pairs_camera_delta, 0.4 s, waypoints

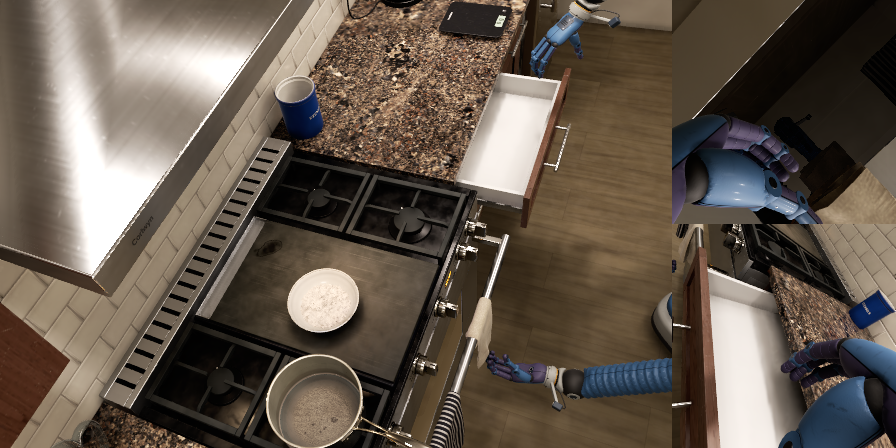R 666 -474 1868, 17 59 79, -92 39 -9, 116, tips 15 -27 139, 23 111 142, 6 111 142, -11 111 137. L 478 396 1838, -77 -54 -34, 55 -30 -78, 46, tips 15 -12 144, 23 -73 142, 6 -73 142, -10 -73 138. Camera 2310, -17 -59 -79

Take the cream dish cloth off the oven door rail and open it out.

R: position x=+0 y=+1 z=+0 rotation rx=+0.0 ry=+0.0 rz=+0.1 | L: position x=-10 y=-4 z=+3 rotation rx=+0.6 ry=-0.3 rz=-0.9 grip=+1 thumb thumb_x=+0 thumb_y=+2 thumb_z=-1 index index_x=+0 index_y=+0 index_z=+1 middle middle_x=+0 middle_y=+0 middle_z=+0 ring ring_x=+0 ring_y=+0 ring_z=+0
